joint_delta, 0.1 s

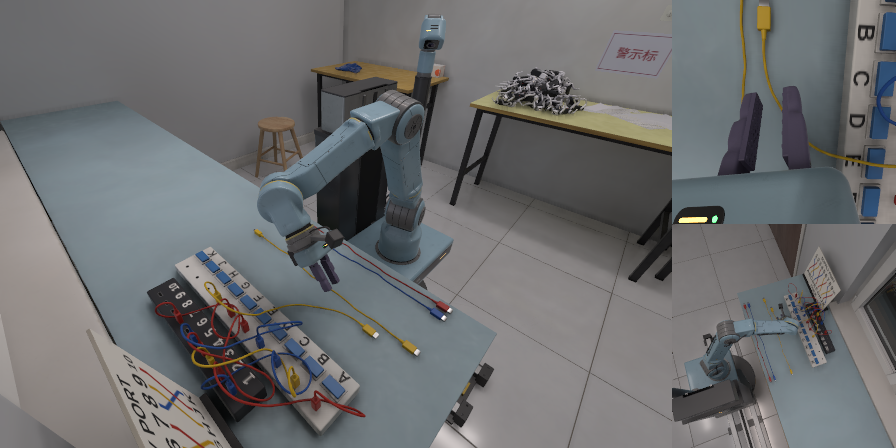R joints 75 22 -21 93 22 93 25, 183 -491 90, 65 1 -76, 21 -96 17, 19. Torso joints 176. Base. Camera 478 -782 555, -55 58 -60, 72 70 2

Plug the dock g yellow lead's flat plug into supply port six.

R507501518539560491539500 B500500500
